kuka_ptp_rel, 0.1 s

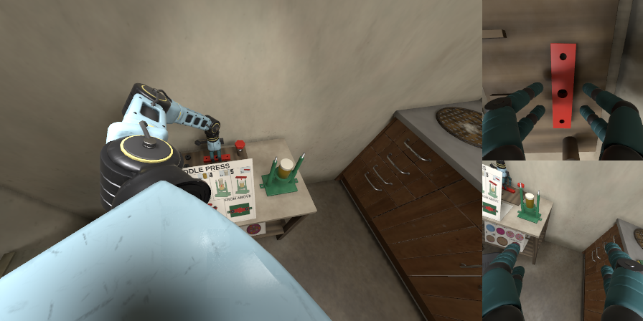R joints -1 59 29 110 -74 84 -154, 456 -334 453, 45 68 -58, 89 -33 31, 112, tips 19 -66 131, 19 66 131, -19 66 131, -19 -66 131. L joints 57 74 -105 68 -79 43 48, 355 552 49, 0 0 -100, 56 83 0, 52, tips 18 34 131, 19 -34 131, -19 -34 131, -19 33 131. Torso joints 864. Base. Head 49 54. Camera 100 55 754, 38 44 -81, 75 -66 0

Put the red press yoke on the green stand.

R: PTP_REL {A1 -0.03, A2 -0.02, A3 0.05, A4 0.02, A5 0.00, A6 0.02, A7 0.00}
L: PTP_REL {A1 -0.87, A2 -1.19, A3 0.18, A4 -1.58, A5 0.96, A6 -0.38, A7 -1.23}
L: GRIP(39.2)
L: SET_thumb({thumb_x 0.0, thumb_y -5.1, thumb_z -1.2})
L: SET_index({index_x 0.0, index_y 8.3, index_z -1.1})
L: SET_middle({middle_x 0.0, middle_y 8.3, middle_z -1.1})
L: SET_ring({ring_x 0.0, ring_y -8.7, ring_z -1.1})
